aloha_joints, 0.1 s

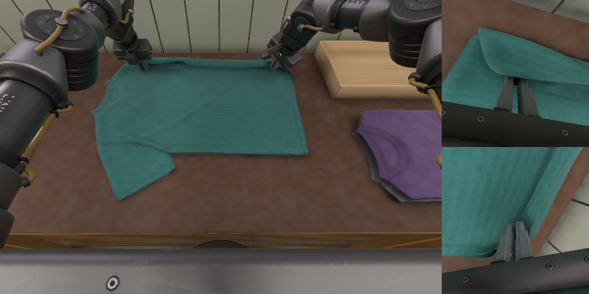R joints 99 12 -127 54 -42 10 -165, 784 -198 27, 46 10 -88, 68 60 42, 4. L joints 90 6 -117 16 -61 21 -69, 788 289 19, 34 0 -94, 1 -100 0, 9. Torso joints 622. Base. Head 0 57. Camera 120 0 504, 54 0 -84, 0 -100 0
[1.574, 0.096, -2.048, 0.272, -1.071, 0.359, -1.207, 0.08, 1.728, 0.211, -2.224, 0.944, -0.725, 0.181, -2.888, 0.04, 0.622, 0.000, 0.000, 0.000, -0.002, 1.000]

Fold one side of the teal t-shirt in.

[1.574, 0.095, -2.055, 0.272, -1.067, 0.365, -1.202, 0.09, 1.728, 0.212, -2.223, 0.945, -0.724, 0.180, -2.887, 0.00, 0.622, 0.000, 0.000, 0.000, -0.002, 0.999]
